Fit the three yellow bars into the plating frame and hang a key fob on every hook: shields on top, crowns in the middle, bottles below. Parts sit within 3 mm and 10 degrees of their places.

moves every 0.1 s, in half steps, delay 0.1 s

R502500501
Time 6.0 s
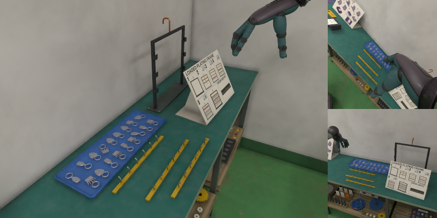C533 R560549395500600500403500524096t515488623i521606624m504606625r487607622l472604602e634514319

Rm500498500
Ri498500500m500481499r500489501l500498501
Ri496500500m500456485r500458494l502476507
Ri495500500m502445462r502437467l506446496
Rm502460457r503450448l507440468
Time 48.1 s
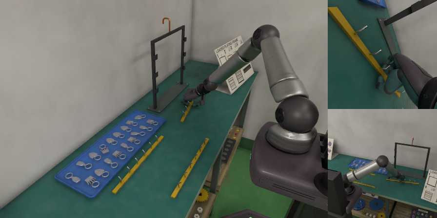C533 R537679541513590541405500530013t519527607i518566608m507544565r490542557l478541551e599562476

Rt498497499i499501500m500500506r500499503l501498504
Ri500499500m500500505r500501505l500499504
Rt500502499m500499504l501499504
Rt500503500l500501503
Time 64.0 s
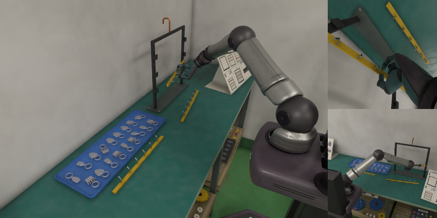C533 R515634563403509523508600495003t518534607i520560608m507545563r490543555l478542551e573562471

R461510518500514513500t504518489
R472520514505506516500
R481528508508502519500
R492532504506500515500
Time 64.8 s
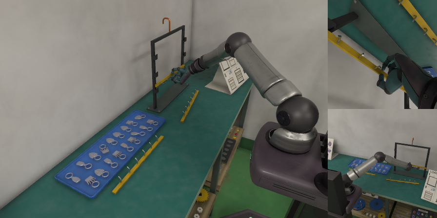C533 R508641567406498534496600495003t519534606i520560608m507545563r490543555l478542551e572569474

R500508503
R502502507
R504502508
R502506504501500498500
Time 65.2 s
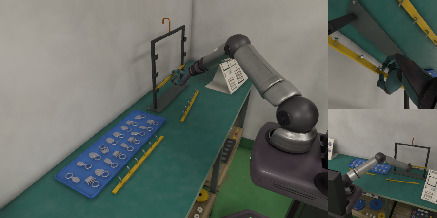C533 R508643568406498534496600495003t518534606i520560608m507545563r490543555l478542551e572571474

R500510500
R498510493
R498514493
hold
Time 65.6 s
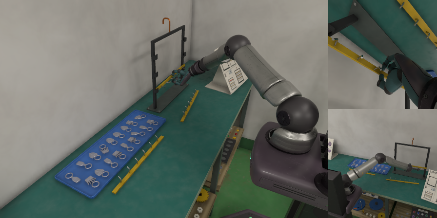C533 R509644569406498534496600496004t518534606i520560608m507545563r490543555l478542551e572571475

hold
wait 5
R496506495
R495500494
R493500489
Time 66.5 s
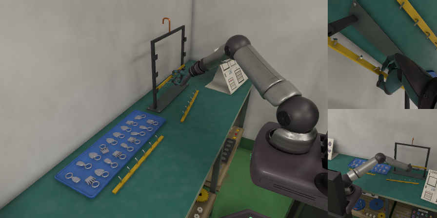C533 R509644568406498535496600497004t519533607i520559608m507545563r490543555l478542551e572571475

R491500488500498500500e504494498
R489500484
R491500485
R491502488
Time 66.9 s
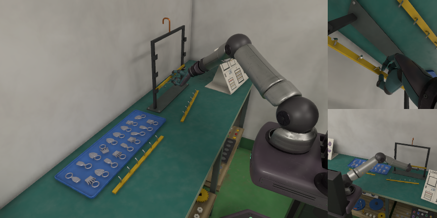C533 R508644567406498534496600497004t519533607i520559608m507545563r490543555l478542551e572570474

R495504491t504518490
R496502495
R498504496
hold
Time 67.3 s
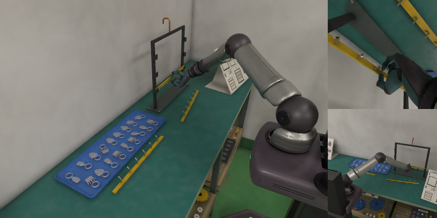C533 R508645567406498534497600497004t519533606i520560608m507545563r490543555l478542551e572570474

hold
hold
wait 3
Rt503518491i501484489
hold
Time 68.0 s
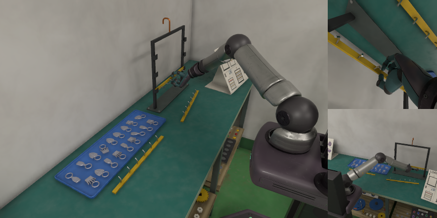C533 R508646567406498534497600497004t520533606i520560608m507545563r490543555l478542551e573570475

hold
Rt502509496i500491495
R498496496t501500500i501500500
Rt501498500i501502500
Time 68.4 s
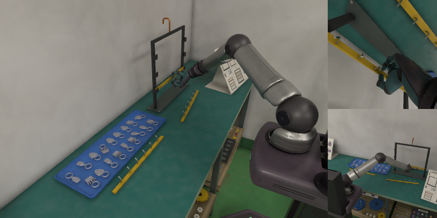C533 R508646567406498534497600497004t519533607i519560608m507545563r490543555l478542551e573570475

Rt500495500i500504500
Rt499492500i499508500m500499503r500499502l500499501
Rt498495500i498508500m500499507r500498506l501498505
R501498498i498504500m500498507r500499504l501499504
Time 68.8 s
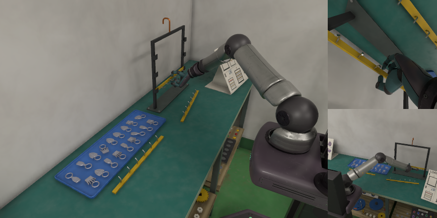C533 R507646566406498534496600496013t519527607i519566608m507544565r490542556l478541551e572570474

Rm500500506r500497505l501498504
R502496497t499500500i499499500m500500505r500499508l500499504
R509498492r500499508
R518496486r500500508l500501503
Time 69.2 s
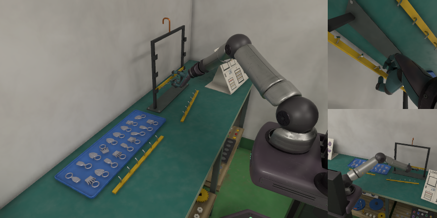C533 R508646566406498534496600496014t517526607i518568608m507543573r490540563l478539557e573570475

R526496480r500500506l501500502
R535494481496506502500r500500501
R538492484490512503500r500500498
R540490488478522506500r500500498
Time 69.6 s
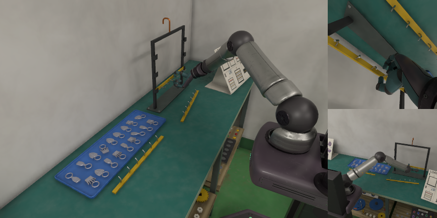C533 R512645564406498535496600495014t517526607i517568608m507543574r490540569l479539560e574567474

R546490493466534511500r500500498
R551494494455546516500
R555500494447554520500
R553504493443560521500
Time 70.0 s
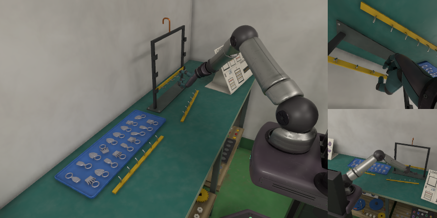C533 R520644564415501553487597478014t517527607i517568608m507543574r490540567l479539560e576562472

R551508494442562523500
R547512491443562524500
R543514487443562524500
R538516484444562527500e507478488
